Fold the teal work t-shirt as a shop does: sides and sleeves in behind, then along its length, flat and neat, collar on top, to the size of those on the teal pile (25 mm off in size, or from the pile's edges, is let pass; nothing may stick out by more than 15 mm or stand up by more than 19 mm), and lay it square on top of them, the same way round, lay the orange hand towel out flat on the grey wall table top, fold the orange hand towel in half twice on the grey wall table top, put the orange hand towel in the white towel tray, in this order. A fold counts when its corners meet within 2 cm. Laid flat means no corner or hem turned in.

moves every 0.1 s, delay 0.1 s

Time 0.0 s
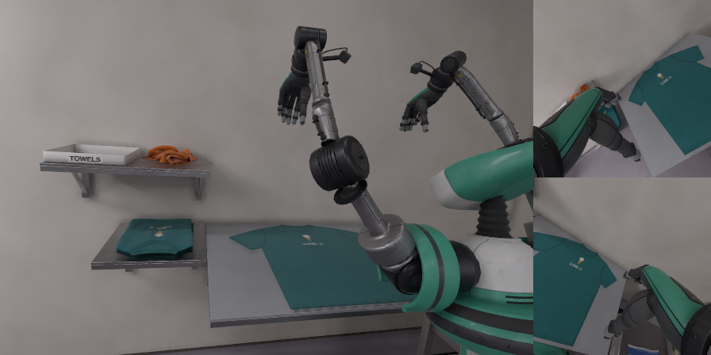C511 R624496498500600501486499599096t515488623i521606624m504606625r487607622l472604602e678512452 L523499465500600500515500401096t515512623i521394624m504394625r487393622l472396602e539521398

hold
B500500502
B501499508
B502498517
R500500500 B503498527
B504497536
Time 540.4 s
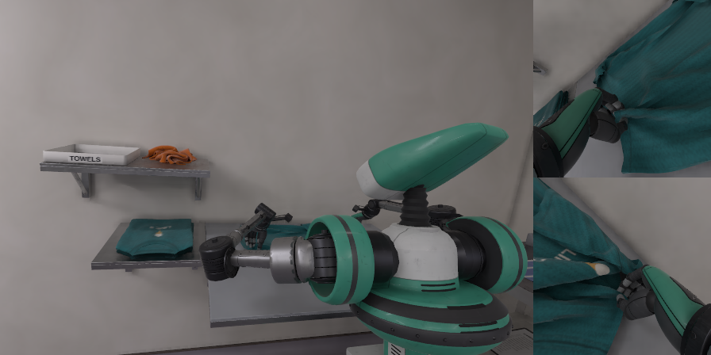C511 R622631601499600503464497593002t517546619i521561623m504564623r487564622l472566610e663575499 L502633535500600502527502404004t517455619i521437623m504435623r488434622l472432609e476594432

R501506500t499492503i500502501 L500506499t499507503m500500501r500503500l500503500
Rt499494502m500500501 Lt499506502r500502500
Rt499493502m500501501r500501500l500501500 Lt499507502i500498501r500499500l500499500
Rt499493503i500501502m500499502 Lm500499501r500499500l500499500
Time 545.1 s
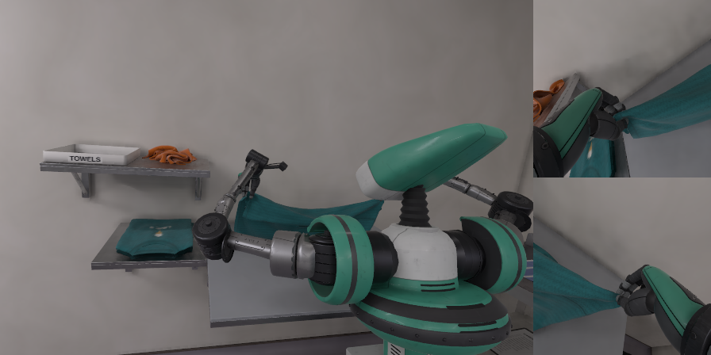C511 R636573566496597522478477595000t516547622i520560626m504558625r487553622l473555609e701555474 L490575531495597522522522405000t517454621i522438625m503440624r488444622l472442609e472578430

R505477475 L502478481502501500500
R506478475501500501500e510498485 L502478478
R505478474501500501500 L504478476501500501500
R506479473501500500500 L504479475501500500500
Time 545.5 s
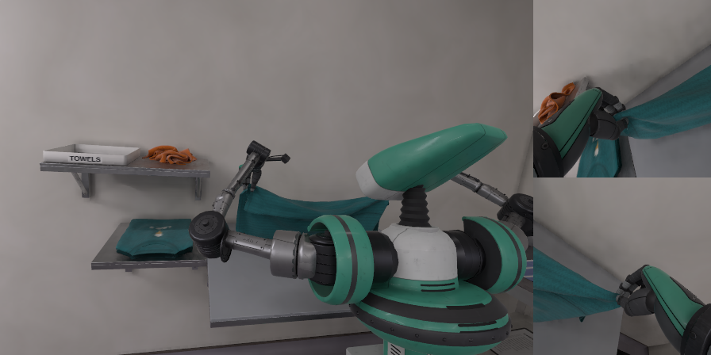C511 R638564557495597525479475594000t516547622i520560626m504558625r487553622l473555609e705555469 L491567523494597525521525406000t517454621i522438625m503440624r488444622l472442609e471576426

R505480473501500500500 L505480474502500500500
R505481474501500500500 L504481474
R505484477501500500500 L504484476
R504487481 L504487480500500500500e497493489
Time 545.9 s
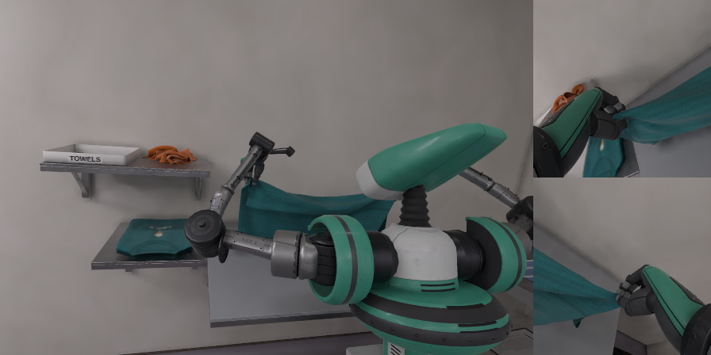C511 R641556546494596527479472594000t516547622i520560626m504558625r487553622l473555609e709556464 L493559513494596527521528406000t517454621i522438625m503440624r488444622l472442609e469574421

R503492487500500500500 L503492486
R502495493 L501495492
R501497497 L500497497500500500500
L500499499
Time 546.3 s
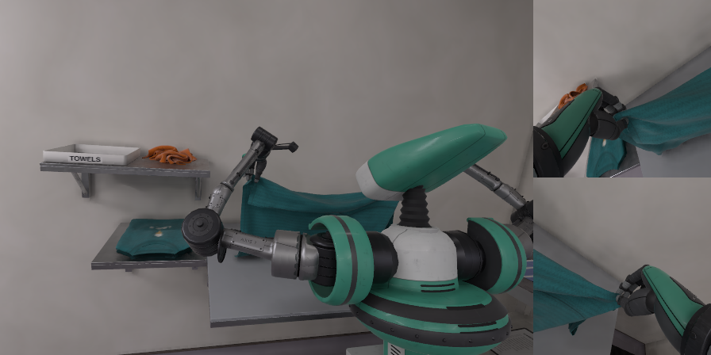C511 R642553540494596528479472594000t516547622i520560626m504558625r487553622l473555609e710556462 L494555507494596527522528406000t517454621i522438625m503440624r488444622l472442609e469572418

hold
hold
hold
R500497499 L500497499
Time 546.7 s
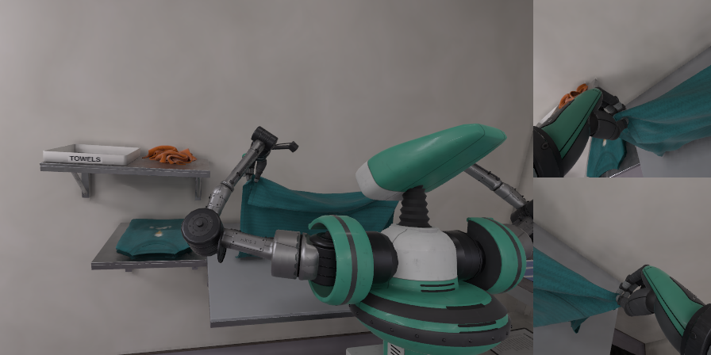C511 R642552540495596528479472594000t516547622i520560626m504558625r487553622l473555609e710556462 L494555507494596527522528406000t517454621i522438625m503440624r488444622l472442609e469572418

R500492498501500500500e500497500 L500492498e501497502
R500486498e500492501 L500485498501500500500e503493502
R500480498e500486501 L501479498e504486500
R501475498e499480500 L501475497e504479498
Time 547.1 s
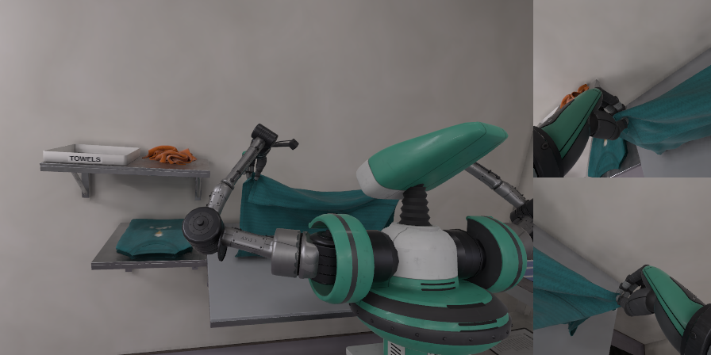C511 R642549540494596528479471593000t516547622i520560626m504558625r487553622l473555609e710555462 L494552507494596528522528407000t517454621i522438625m503440624r488444622l472442609e469570419

R501473498e498479500 L500473498e505478501
R500469499e496478502 L500470499e506477505
R499474500e497479500 L500474501e505478502
R500478501e498481499 L500478501e504480500
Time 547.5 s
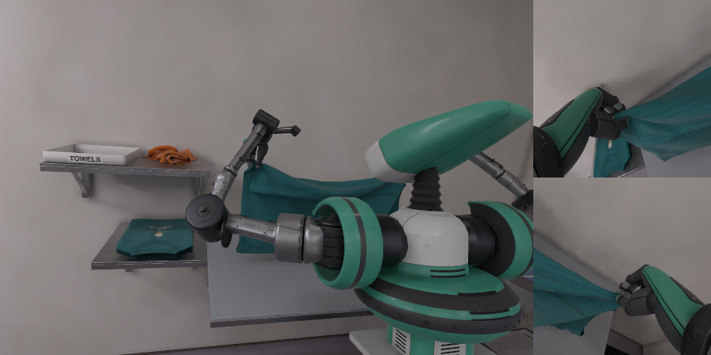C511 R642538539494596529479471593000t516547622i520560626m504558625r487553622l473555609e709546463 L494540506494596528522529407000t517454621i522438625m503440624r488444622l472442609e471561419

R500480500501500500500e499482498 L500481500e503482499
R500481499e499484498 L500481499e503483499
R500484499e499485498 L500484499e503485498
R500482500e499483499 L500481500e503483499
